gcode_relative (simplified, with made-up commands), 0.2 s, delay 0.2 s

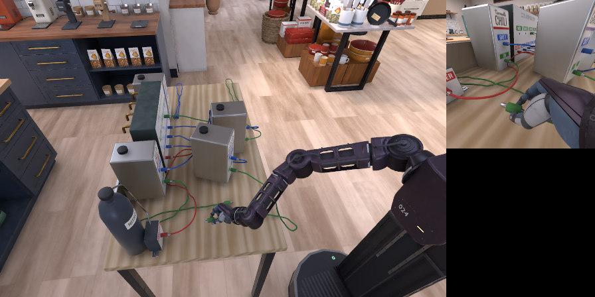R 658 -293 923, 63 -1 -77, 1 -100 2, 6, tips 14 26 104, 14 51 105, 5 38 53, -8 35 47, -18 35 43. Base. Camera 745 189 1830, -18 -68 -71, -96 27 0

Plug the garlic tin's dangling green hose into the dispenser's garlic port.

G91 G1 X-0.6 Y0.0 Z21.7 A0.0 B0.0 C0.0 S0.0
